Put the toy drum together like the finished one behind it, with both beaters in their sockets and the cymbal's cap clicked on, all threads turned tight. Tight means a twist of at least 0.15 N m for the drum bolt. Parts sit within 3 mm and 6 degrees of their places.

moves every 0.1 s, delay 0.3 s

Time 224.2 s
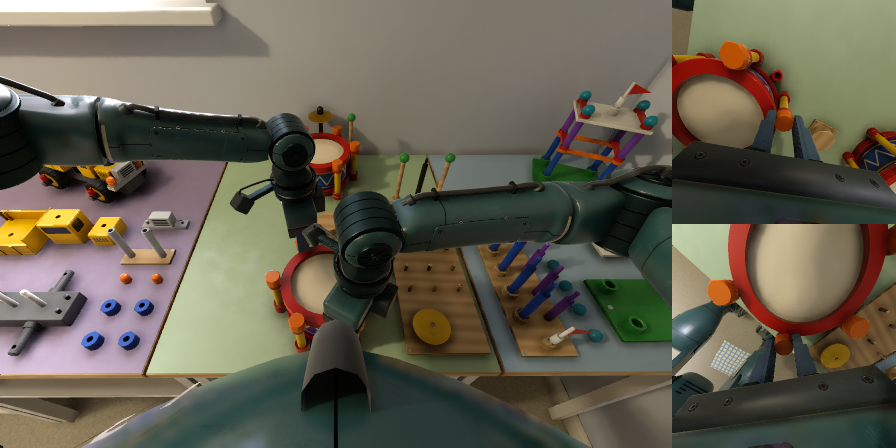C548 R506612298500600500560500580024e581558305 L481612337499600499483501599024e416535308 E500548

R500501500500557500500e500511497 L500501500500556500500e500500500
R500501500500556500500 L500501500500556500500
R500501500500557500500 L500501500500557500500
R501501500501554500500 L499501499500557500500e499500500
R501501501501535500500 L499501498499557500500
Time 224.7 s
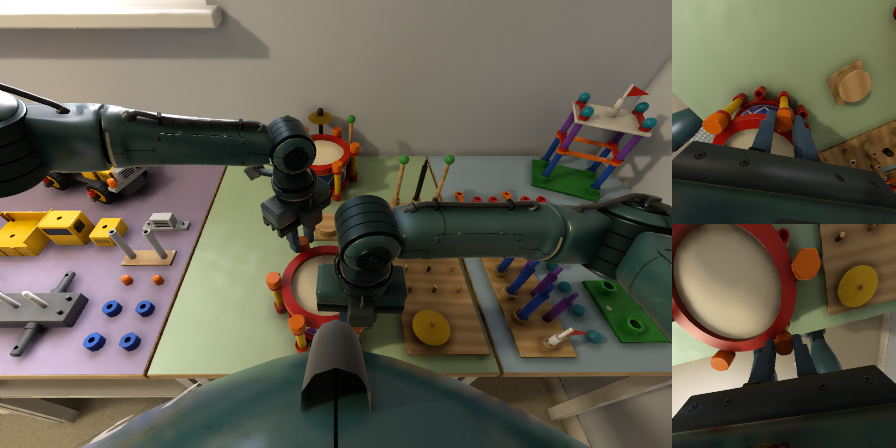C548 R507612298500600500599500486024e580565303 L481613337499600499576502565024e416537308 E500548

L498501499499558500500
L498501500500557501500e499500500
L498501500500553501500
L498501500500535500500
L498501501500514500500
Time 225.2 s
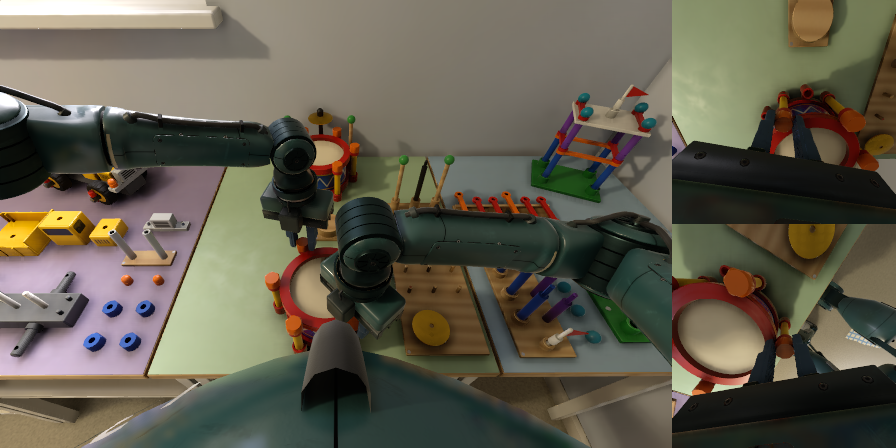C548 R506613298500600500566500425025e580570300 L482613337500600499594500466025e416538308 E500548

hold
hold
R501501501500501500513 L498501501500500500511
hold
hold
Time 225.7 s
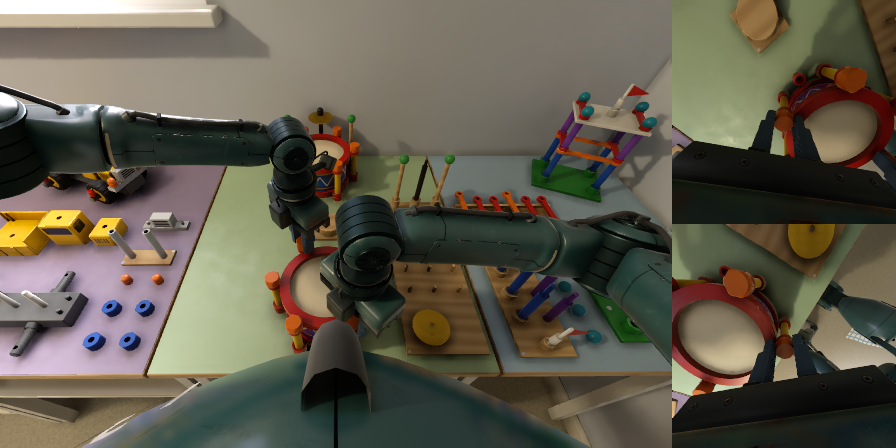C548 R506612298500600500565500424024e580570301 L482613337500600499566499425024e416538308 E500548

hold
hold
hold
R500498500 L500498500500499500500
R500490500 L500490500500493500500
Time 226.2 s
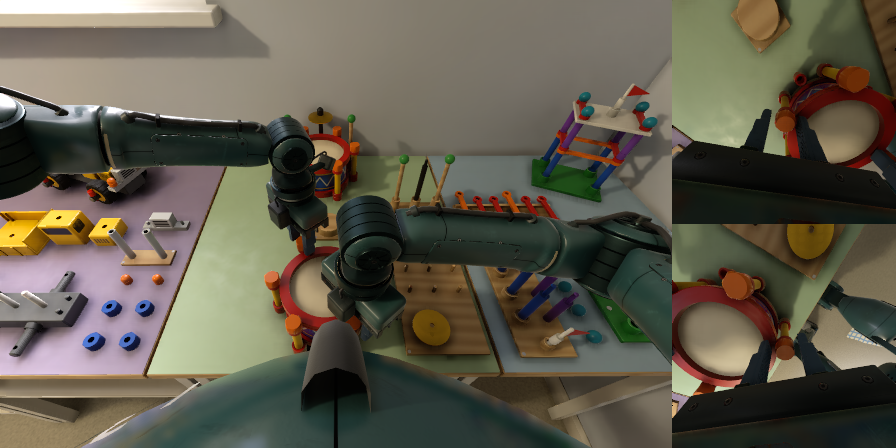C548 R507613298500600500565500424037e580570300 L481613337500600499566499425035e415538307 E500548

R502481503e500485508 L498481498500485500500e497487500
R510479517501498499500e510475508 L485477491500472501500e484483493
R520483532501496498500e518475503 L471479484500459501500e469485486
R526487541501495499500 L462483479500451500500e460488480
R527491543501495499500 L460487477500449500500e459489476
R528491545502495499500 L459487476500447500500e461489473
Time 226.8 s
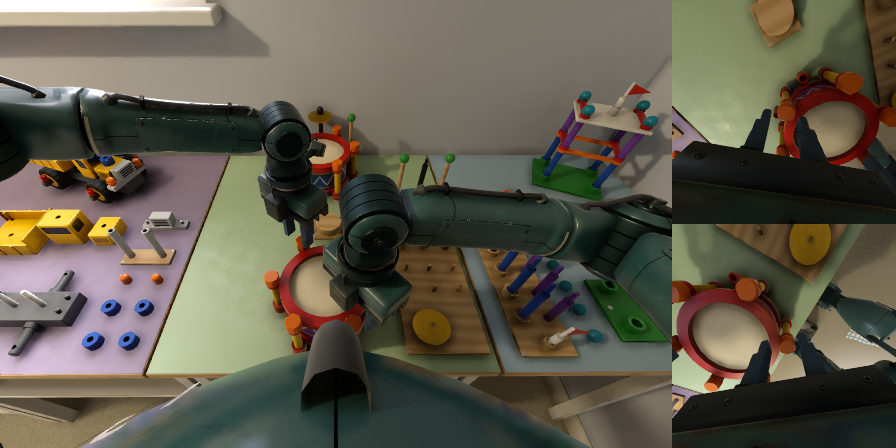C548 R508606301500600501566501425037e582564303 L478606335499600499581500442035e412533306 E500548

R528491544502495498500 L460488477500447500500
R528492544502495498500 L459488477499446500500
R528492545502494498500 L458488476499446500500
R528492545502494499500 L459488476499447501500e466499461
R528492545502495499500 L459489477500447501500e470499459
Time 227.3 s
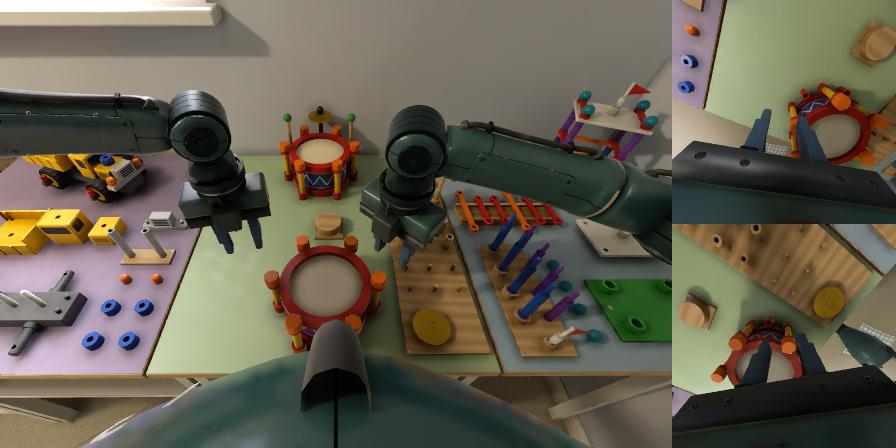C548 R523600324503600503572500431037e592555301 L457598323500600500594500533035e391527292 E500548

R528492545502495498500 L461492478500449500500e473503457
R528492545502495498500 L466497480499455500500e478507461
R527492544502495498500 L480500488499473500500e490504478
R528492545503494499500 L493500497e497502493
R528492545503494499500
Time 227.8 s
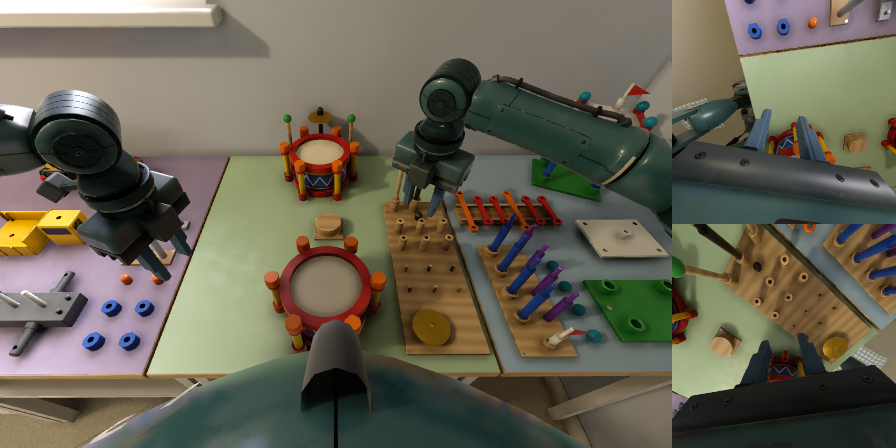C548 R538596349505600506579500439037e594550301 L435592310500600500524500597035e373528270 E500548

R528492545502495498500
R527493545502495498500
R525494542502495498500 L500500500
R516499526
R505504510501498499500
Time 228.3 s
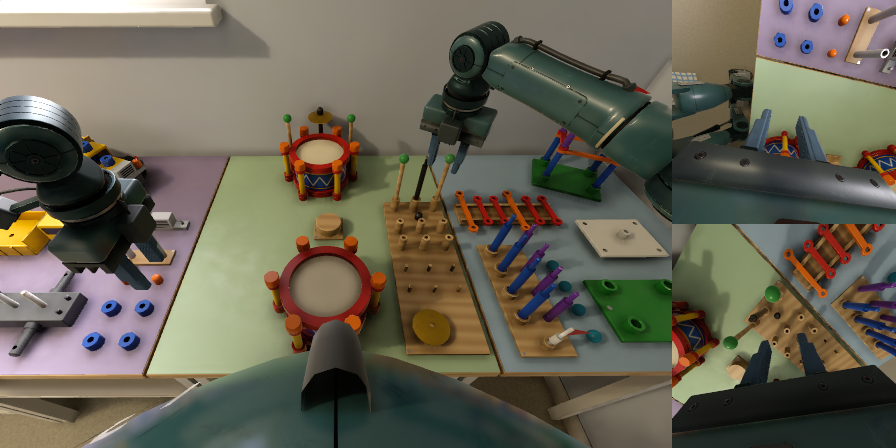C548 R554591373506599510585500447037e589545304 L430592307500600499501501600035e370529264 E500548

R500505502
R500502500501500500500
hold
hold
hold
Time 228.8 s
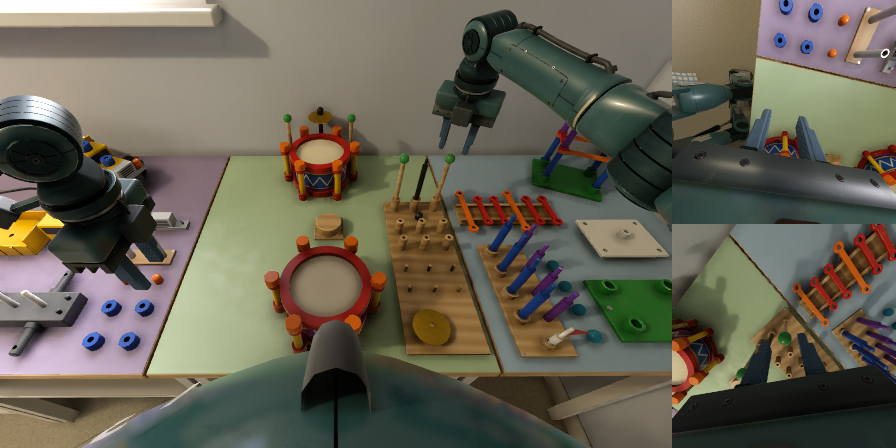C548 R561591385507599512587499451037e580543308 L430592307499600499501501600035e370529264 E500548

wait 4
R499501500 L500501500
hold
hold
hold
R501510501
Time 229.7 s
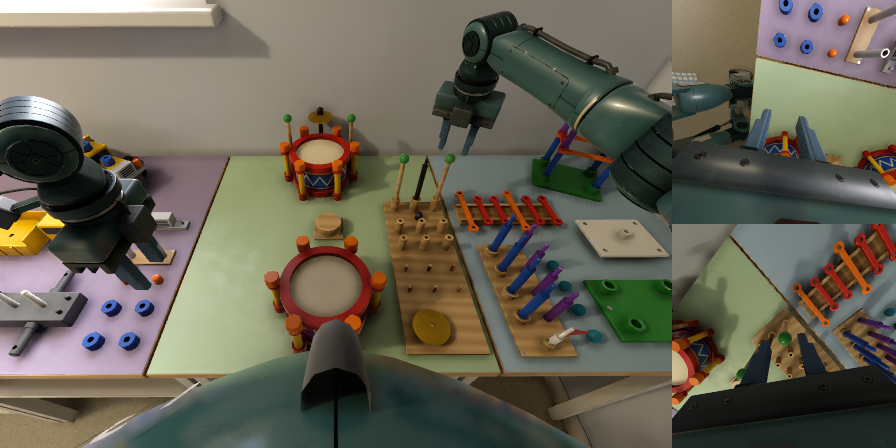C548 R560591385507599512587500451037e581543308 L430592307500600499501501600035e370529264 E500548

R501519501500501500500
R501522501
R500519500
R500511500
hold
hold
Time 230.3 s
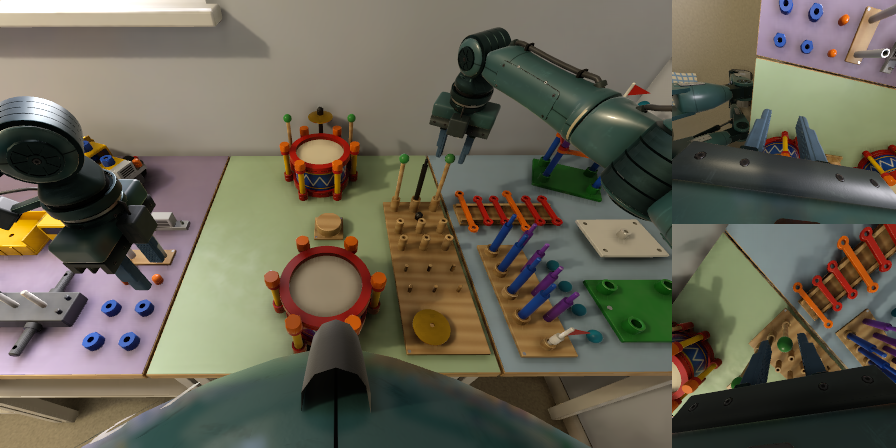C548 R561598385507599512587500450037e580546308 L430592307500600499501501600035e370529264 E500548

hold
R500500500500500500475
hold
hold
hold
hold
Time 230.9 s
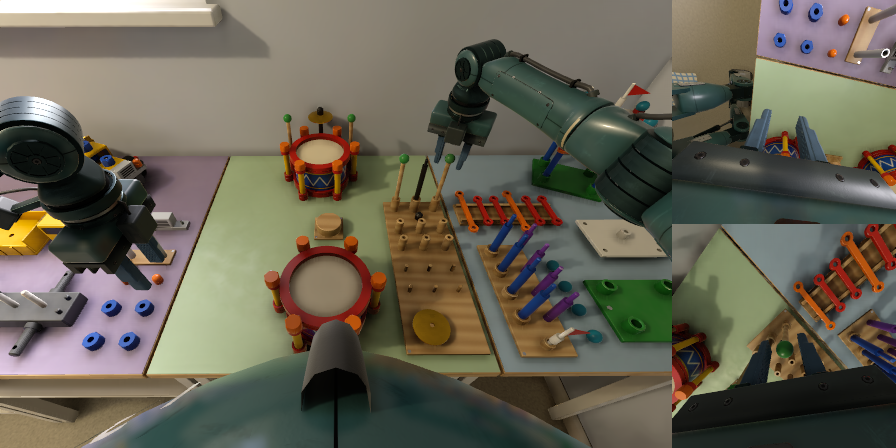C548 R561601385508599512587500450034e580547308 L430592307500600499501501600035e370529264 E500548

hold
hold
R500500500500500500490
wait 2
R500493500
R500482500
R500473500
R500471499
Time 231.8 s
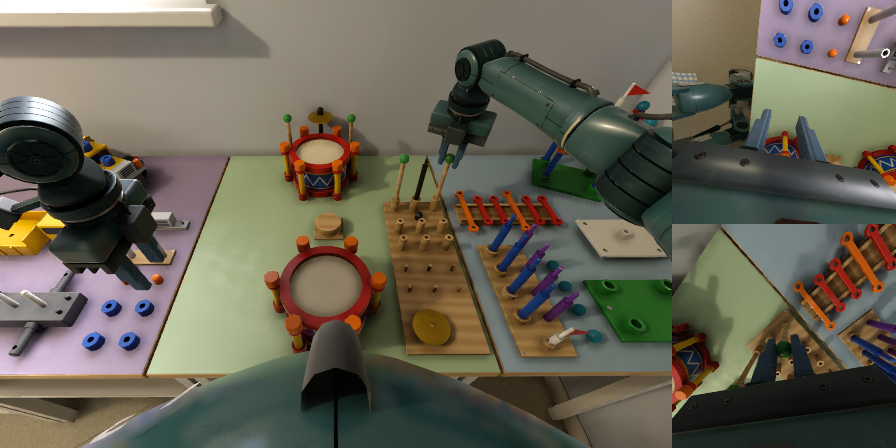C548 R561601385508599512587499450020e580547308 L430592307500600499501501600035e370529264 E500548

R499466499
R499455499
R492452495
R482455489e498476501
R470467482e500484499
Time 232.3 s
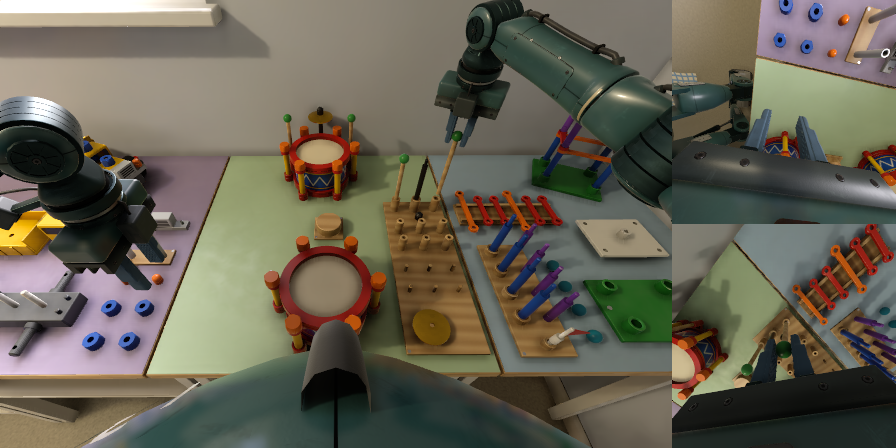C548 R560582385507599512587500450020e580539308 L430592307499600499501501600035e370529264 E500548

R461482475
R457494472
R455498471
R454500471
R454501472500500500500e489496503
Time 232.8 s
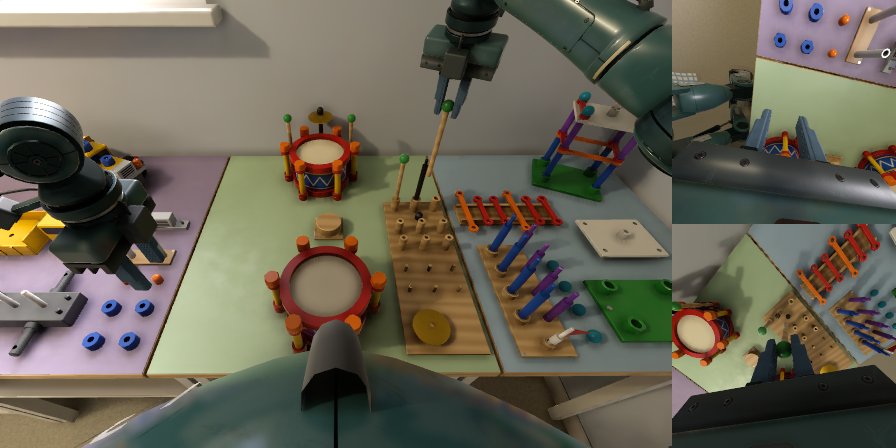C548 R546567376508599513587500450020e580532308 L430592307500600499501501600035e370529264 E500548

R454500471e489484502
R454500471e485485503
R453500471e480492504
R454500471e477492504
R455500471500501500500e474487503
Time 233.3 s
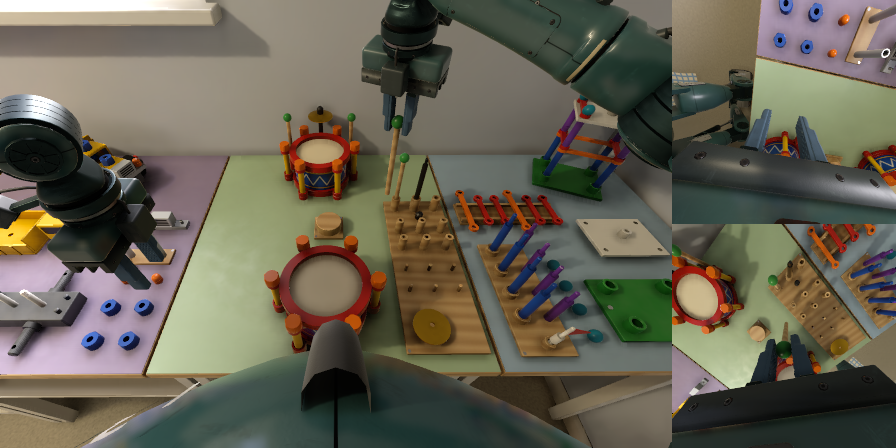C548 R521566360508599513587500450020e576531309 L430592307499600499501501600035e370529264 E500548

R455500471e473491502
R454500471e468496502
R454500472e466498501
R457504473e466500500
R459512474e467505499
